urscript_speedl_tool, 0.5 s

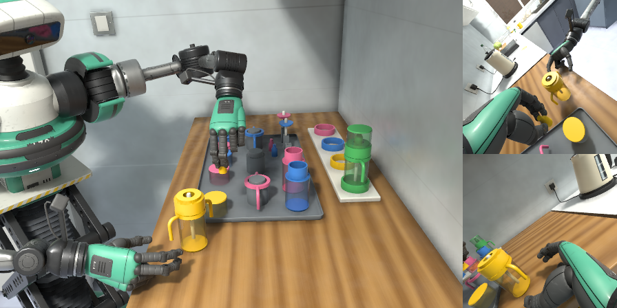R -164 470 614, 62 34 71, 76 0 -65, 74, tips 15 2 124, 24 91 125, 6 92 125, -10 40 66, -21 39 60. L -39 365 788, 0 100 -1, 12 1 99, 10, tips 14 -35 124, 24 -60 126, 6 -59 125, -10 -42 56, -22 -42 51. Base. Camera 516, -2 41 91, 100 5 0

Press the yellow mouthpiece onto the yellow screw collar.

speedl(in_tool([0.000, 0.000, 0.000, 0.00, 0.00, 0.00]), a=5) # right
rq_move(59) # right
set_thumb([0.000, 0.000, 0.000]) # right
set_index([0.000, 0.000, 0.000]) # right
set_middle([0.000, 0.000, 0.000]) # right
set_ring([0.000, 0.000, 0.000]) # right
set_little([0.000, 0.000, 0.000]) # right
speedl(in_tool([0.095, -0.181, -0.044, -0.01, 0.00, -0.40]), a=5) # left
rq_move(255) # left
set_thumb([0.000, 0.000, 0.000]) # left
set_index([0.000, 0.000, 0.000]) # left
set_middle([0.000, 0.000, 0.000]) # left
set_ring([0.000, 0.000, 0.000]) # left
set_little([0.000, 0.000, 0.000]) # left
set_base([0.000, 0.000, 0.000])
